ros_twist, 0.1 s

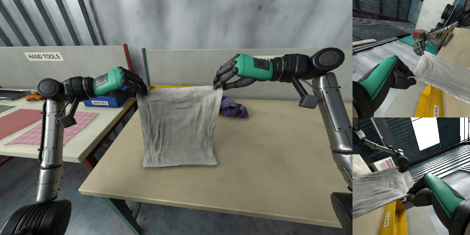R 558 -88 1113, 46 60 -65, -22 79 57, 0, tips 14 39 125, 19 51 126, 4 50 126, -13 47 122, -28 49 109. L 535 158 1094, 57 -61 -55, 9 71 -70, 0, tips 12 -36 126, 17 -50 125, 4 -50 126, -13 -47 121, -28 -49 109. Base. Head 6 24. Camera 178 9 1253, 81 9 -58, 10 -100 -2

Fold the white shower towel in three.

right_twist: {linear: {x: 0.074, y: 0.000, z: -0.085}, angular: {x: -0.05, y: 0.21, z: -0.17}}
right_gripper: {position: 0.000}
right_thumb: {thumb_x: 0.000, thumb_y: 0.000, thumb_z: 0.000}
right_index: {index_x: 0.000, index_y: 0.000, index_z: 0.000}
right_middle: {middle_x: 0.000, middle_y: 0.000, middle_z: 0.000}
right_ring: {ring_x: 0.000, ring_y: 0.000, ring_z: 0.000}
right_little: {little_x: 0.000, little_y: 0.000, little_z: 0.000}
left_twist: {linear: {x: 0.062, y: 0.007, z: -0.075}, angular: {x: 0.04, y: 0.20, z: 0.21}}
left_gripper: {position: 0.000}
left_thumb: {thumb_x: 0.000, thumb_y: 0.000, thumb_z: 0.000}
left_index: {index_x: 0.000, index_y: 0.000, index_z: 0.000}
left_middle: {middle_x: 0.000, middle_y: 0.000, middle_z: 0.000}
left_ring: {ring_x: 0.000, ring_y: 0.000, ring_z: 0.000}
left_little: {little_x: 0.000, little_y: 0.000, little_z: 0.000}
cmd_vel: {linear: {x: 0.000, y: 0.000}, angular: {z: 0.00}}
head: {pan: 0.00, tilt: 0.00}
